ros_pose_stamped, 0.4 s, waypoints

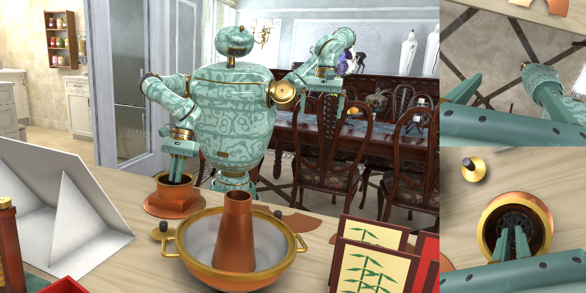R 632 35 869, 33 0 -94, 0 -100 0, 11. L 308 412 1070, 0 0 -100, 0 -100 0, 110. Base. Camera 1391 497 1234, -89 -37 -28, -40 92 5
right_pose: {position: {x: 0.6323, y: 0.0352, z: 0.8693}, orientation: {x: -0.986, y: 0.000, z: -0.169, w: 0.002}}
right_gripper: {position: 0.0112}
left_pose: {position: {x: 0.3079, y: 0.4123, z: 1.0700}, orientation: {x: 1.000, y: 0.000, z: -0.001, w: 0.000}}
left_gripper: {position: 0.1100}
base: {forward: 0.0000, left: 0.0000, turn_left: 0.000}

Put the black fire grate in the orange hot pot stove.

right_pose: {position: {x: 0.6323, y: 0.0351, z: 0.8686}, orientation: {x: -0.985, y: 0.000, z: -0.170, w: 0.002}}
right_gripper: {position: 0.0322}
left_pose: {position: {x: 0.3077, y: 0.4123, z: 1.0700}, orientation: {x: 1.000, y: 0.000, z: 0.000, w: 0.000}}
base: {forward: 0.0000, left: 0.0001, turn_left: 0.000}
